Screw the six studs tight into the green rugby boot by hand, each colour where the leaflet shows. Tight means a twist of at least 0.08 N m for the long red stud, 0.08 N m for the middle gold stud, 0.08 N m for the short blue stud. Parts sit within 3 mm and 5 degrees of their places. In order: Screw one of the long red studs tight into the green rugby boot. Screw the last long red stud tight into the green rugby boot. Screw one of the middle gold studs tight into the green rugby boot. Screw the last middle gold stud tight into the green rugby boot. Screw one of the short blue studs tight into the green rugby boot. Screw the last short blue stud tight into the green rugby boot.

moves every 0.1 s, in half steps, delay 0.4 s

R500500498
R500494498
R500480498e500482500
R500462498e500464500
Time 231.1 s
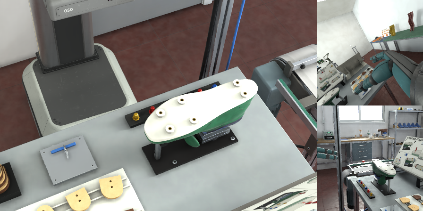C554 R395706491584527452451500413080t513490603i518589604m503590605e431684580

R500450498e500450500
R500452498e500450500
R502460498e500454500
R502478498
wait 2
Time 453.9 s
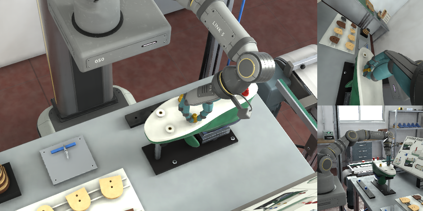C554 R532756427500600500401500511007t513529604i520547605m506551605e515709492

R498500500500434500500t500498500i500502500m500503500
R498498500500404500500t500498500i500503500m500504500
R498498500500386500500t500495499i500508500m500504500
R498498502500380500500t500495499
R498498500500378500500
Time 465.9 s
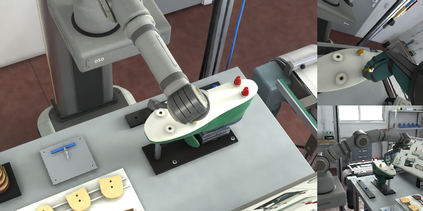C554 R532756428500600500551500586008t513528604i520547605m506551605e485704473

R500500498500620500500t501519493i498493497m499490495
R500500498500620500500
R500500498500618500500i498493497m500489495
R498500498500612500500
R498500498500606500500
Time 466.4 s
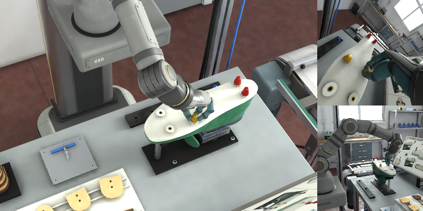C554 R532756428500600500599500511007t513528604i520545605m505550605e477684490

R498502498500598500500
R498502498500588500500
R500502498500582502500
R500502498500582502500
R500502498500588502500
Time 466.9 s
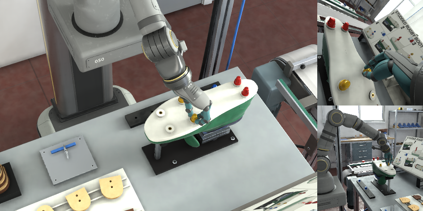C554 R532756428500600500571500430006t512529604i520546605m506551605e478676507

R498500498500590502500
R498500498500576502500m499487494
R498500498500560502500
R498500498500550502500
R498500498500546504500
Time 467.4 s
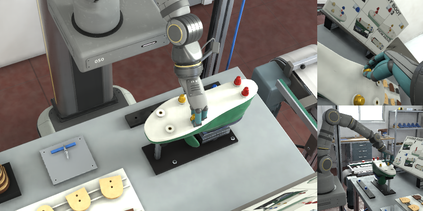C554 R533756428501600501511500401006t512529604i520546605m506551605e487677513

R498500498500546502500t503515494i499495498m499488494e544520501
R496500498500544502500t504513496i499497499m499489495
R496500498500544500500t505515494i499496498m499488494
R496500498502544500500t505518493i499495498m498487493
R496500498502546500500t506519493m498486493
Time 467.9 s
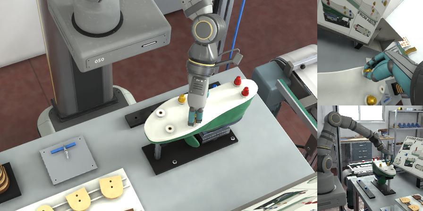C554 R533756428500600500468500405006t511529604i520545604m506551605e496680513

R496500498500546500500
R496500498500546500500m500487494
R496500498500544500500
R496500498502544500500
R496500498500544500500t509519493i499497499
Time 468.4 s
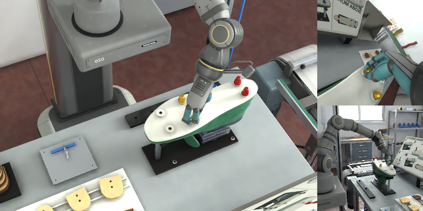C554 R533756427500600500437500422006t509529604i520544604m504551605e505686511

R496500498500546500500
R496500500500542500500
R496500500502528500500t511519493m499486493
R496500500
hold
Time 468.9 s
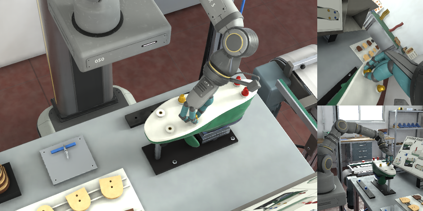C554 R533756427500600499414499449006t508529604i520544604m505551605e511693507

Rt513519492
hold
Rt510514495i499498499m501490495
R496500502t503504499i500499500m501497499
R496500504500496498500t500499500i500501500m500501500
R496500504500482500500t500499500i500502500m500502500
R496500504500462500500t500498500i500503500m499503500
R496500502502426500500t500497500i500503500m499503500
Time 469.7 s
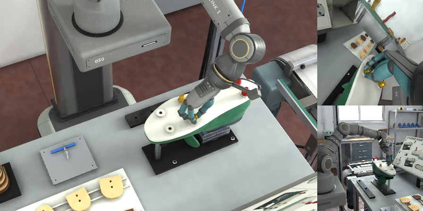C554 R533756427499600500408499460005t507529603i521543604m503551605e513696505

R496498502502396500500t502493500i501509500m500506500
R496498502502374500500t503494500i499513500m501505500
R500500502500368500500t504496501i499513501m502503501
R500500502500370498500t503499501i499506501m502501500
R502500502500376498500t503500501i499501501
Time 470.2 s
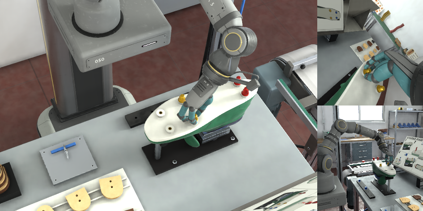C554 R532756427500600500431500428014t507525604i521548604m502555605e506687511

R500498500500390498500i500498500
R500496498498404498500t501500500m501500500
R498496498498414498500
R498496498498416498500
R500496498500414498500
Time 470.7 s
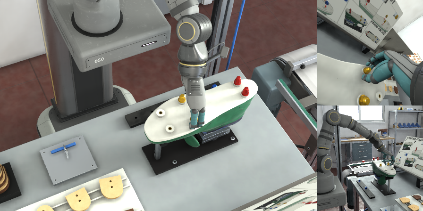C554 R532757428499600501522501402024t512521605i520558605m505558605e486676512

R502496498500410498500
R502496496500398498500
R502498496500384498500
R500498496500374496500
R500496498500372496500
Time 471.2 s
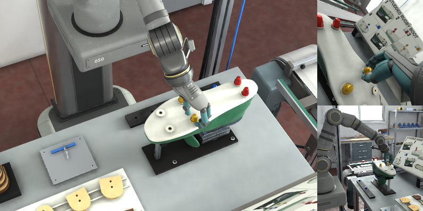C554 R532757428499600501578502438024t512521605i520557605m506558605e477676505

R498482500500406498500
R498464500
R495448516
R489440537
R477454571
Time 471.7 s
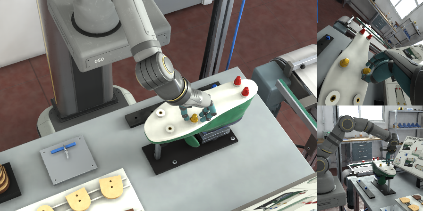C554 R532755428500600500597500523024t512521605i520557605m506558605e477686487

R467474600
R460492618502502500500
R460500624
R460516622502502500500
R464534614
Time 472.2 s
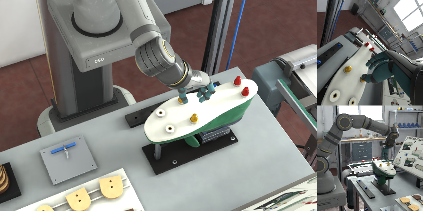C554 R529745439500600499596500529024t512521605i520557605m506558605e474679498

R472568584502502500500
R483600551
R491624521502502500500
R496630506
R498624500500502502500
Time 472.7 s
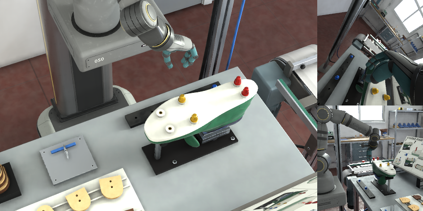C554 R521751465500600499596500527024t512521605i520557605m506558605e470672521

R500614500
R500594500
R500574500498502500500
R498546500
hold
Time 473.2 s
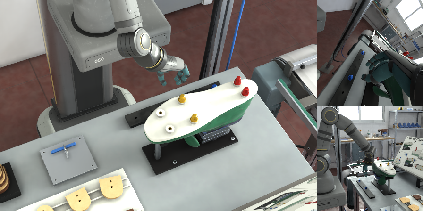C554 R520779468500600501597500526024t512521605i520557605m506558605e472675506

hold
hold
hold
hold
R500498498
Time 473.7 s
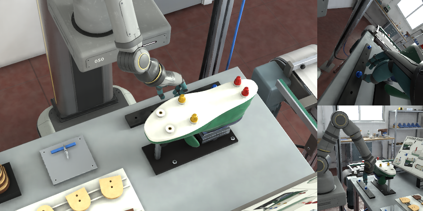C554 R520790468500600500597500525024t512521605i520557605m506558605e473679498

R502498498
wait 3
R500518498
R500534498
R500544498
R500540498e508522466
R500532498e508518474
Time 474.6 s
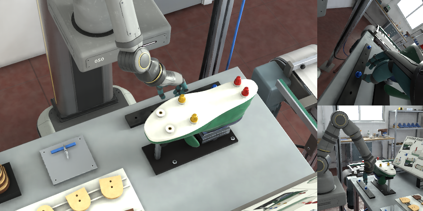C554 R520789468500600500597500525024t512521605i520557605m506558605e473679497

R500524500
hold
R500504500
hold
hold
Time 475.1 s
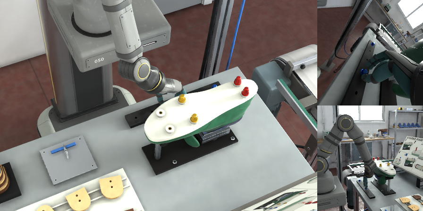C554 R520798468500600500597500525024t512521605i520557605m506558605e474683490

Rt500505500i500496500m500495500
hold
Rt500505500i500496500m500495500
Rt500505500i500496500m500495500
Rt500505500i500496500m500495500
Rt500500499i500496500m500495500
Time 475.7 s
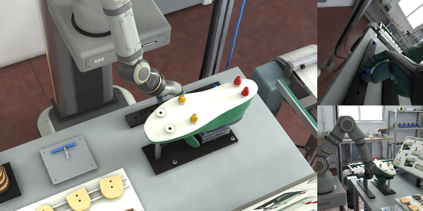C554 R520799468500600500597500525018t513524605i520555605m506554605e474684489

Ri500495500m500495500
Ri500495500m500500499
Rt500501500i499495500m500501500
Ri499500500m500498500
Rt501506499i499498499m499496499
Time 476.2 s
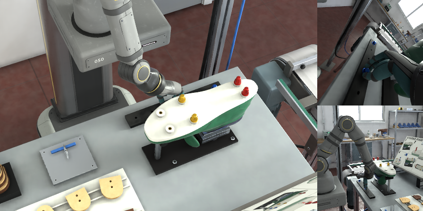C554 R520799468500600500597500525011t513525605i521549605m506549606e474684489

Rt501510497i499497498m499494498
Rt501512496i499496498m499494497
Rt501511497
R498496500i499495498m500493497
R498488500
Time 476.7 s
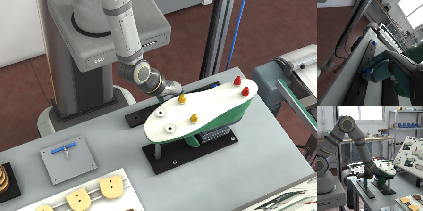C554 R520799468500600500597500525009t513525604i520547605m505548606e474684489

R500472498500494500500t500510497
R500452498500482500500
R500430498500472500500
R498410498502468500500
R498394498502468500500
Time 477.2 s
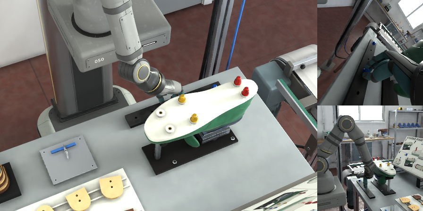C554 R520797468500600500597500526008t513527604i520546605m505548606e474682491

R498388500502468500500
R500384500500466500500
R500382498500466500500i499496499
R500382496502466500500
R499384492502468500500
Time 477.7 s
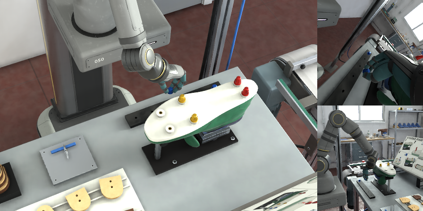C554 R520777468500600500588500548008t512527604i520546605m506548606e473676504

R494396472502468500500
R488418441502466500500
R482450411502466500500
R479478390502466500500
R476494384500468500500
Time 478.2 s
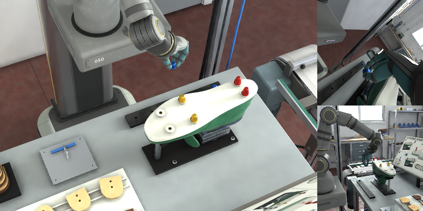C554 R520750466500600499572500569008t512527604i520546605m505548606e472674512

R476502382500468500500
R477514396500468500500
R483532423500468500500
R491544453500466500500
R497544480498466498500
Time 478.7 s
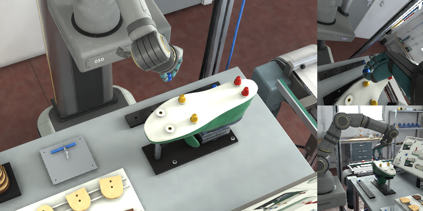C554 R515743444500600500552500586008t512527604i520546605m505548606e475683490

R500532494498472498500
R500518500
hold
hold
Rt499510497i500497499m499492496
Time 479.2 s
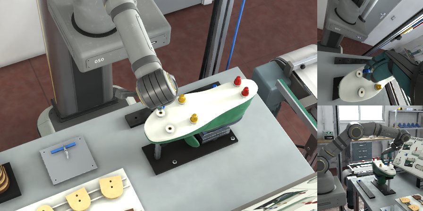C554 R512751433500600500528500596008t512527604i520546605m505548606e479694478

hold
R498504500
R498514502t500508498i499498499
R496520502t500506499i499499500m500493497
R498520502
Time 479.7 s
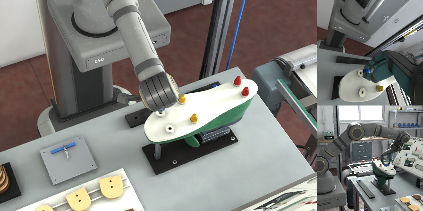C554 R513752433500600500526500597008t512527604i520546605m505548606e479695478

R498516500
R500512500t500507498
R500508498
R500506498
hold
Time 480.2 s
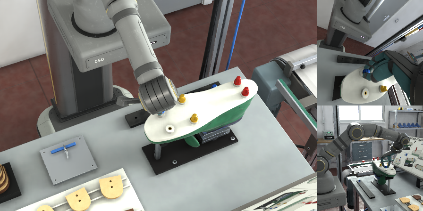C554 R512756433500600500526500597008t512526604i520546605m505548606e479695478

Rt500509498i500497499m500492496
Rt500510497
hold
R498504498m499491496
hold
R498504498500524502500t500512496i499496498m499490495
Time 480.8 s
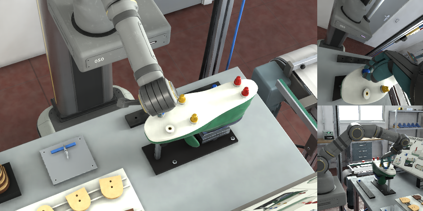C554 R512757433500600500526500597008t512526604i520546605m505548606e479695478

R500502496500568502500t500513496
R500502496500606500500
R498500496500624500500
R498500498500628500500
R498500498500628500500
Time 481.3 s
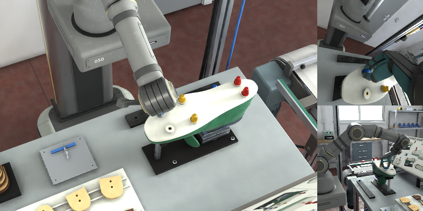C554 R512757433500600500534500594007t512526604i520545605m505548605e477693479

R498500498500628500500
R498500498500630500500
R498500498500630500500
R498500500500630500500
R498500500500616500500
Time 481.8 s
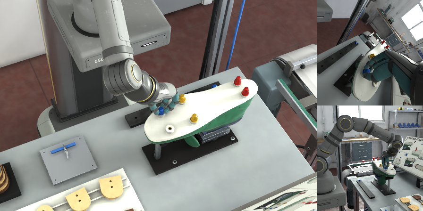C554 R513757433500600500597500526007t512527604i520545605m505548606e471679496

R498500500500592500500t501511497i499498500
R498500500500574500500t501505499i499500500m500493497
R498500502500564500500
R500500502500562498500
R500500502500560498500
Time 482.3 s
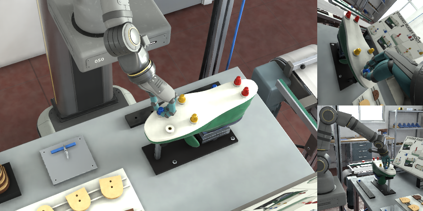C554 R513757433499600500576501434007t511527604i520546605m505549606e470673514

R502500500500560498500
R502500500500560500500
R502500500500566500500
R502500500500588500500
R502500500498610500500
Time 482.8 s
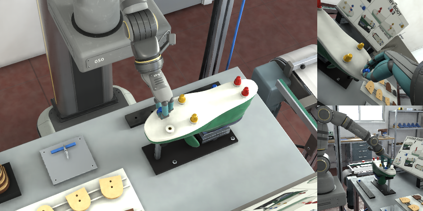C554 R512757433500600500534500406008t512527604i520547605m506549606e471672518

R502500498498624500500
R502500498498628502500
R500500498500628500500
R500500498500628500500
R500500498500628500500
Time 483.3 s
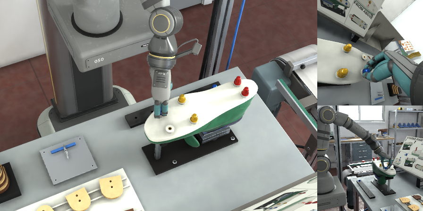C554 R512757433500600501468501405008t512527604i520547605m506549606e476674512

R502500498500618502500
R502500498500580502500
Rt503505499
hold
hold
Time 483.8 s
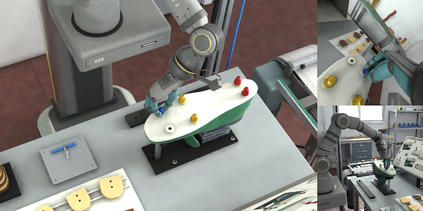C554 R512757433500600500403500477009t511527604i520547605m506549606e489684495

R502500500t501503499m499494498
R502500502498496498500t500501500i500499500m500498500
R502500502498484498500t499499500i500501500m500501500
R502500500500466500500t499498500i500501500m500502500
R500500500500434500500t499498500i500502500m500503500
